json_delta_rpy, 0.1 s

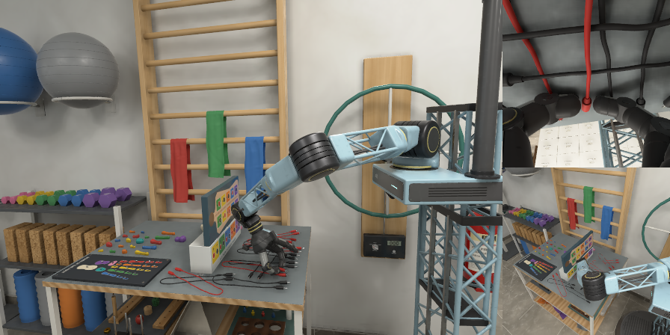R 562 32 806, -49 12 -86, -39 -92 9, 13, tips 0 -18 156, 30 125 157, 0 18 160, -30 125 156. Camera 542 1211 1394, 10 -98 -15, -99 -10 -4

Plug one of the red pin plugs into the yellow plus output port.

{"arm": {"position": {"x": -0.4, "y": -0.4, "z": 1.4}, "grip": 0.11}}
